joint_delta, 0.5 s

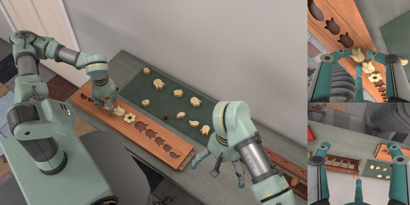R joints 98 42 -75 118 -124 132 120, 414 -182 251, 0 0 -100, 0 100 0, 142, tips 0 -82 147, 71 41 147, -71 41 147. L joints 62 80 -77 137 -135 100 44, 302 355 50, 0 0 -100, 96 29 0, 46, tips 0 30 147, 27 -16 147, -28 -16 147. Torso joints 261. Base. Camera 67 -439 1134, 29 51 -81, 82 -57 -7

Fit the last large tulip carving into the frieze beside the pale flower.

R498500500501499499501500 L586382520328517601506505t500503500i502499500m499499500 T501 B500500500
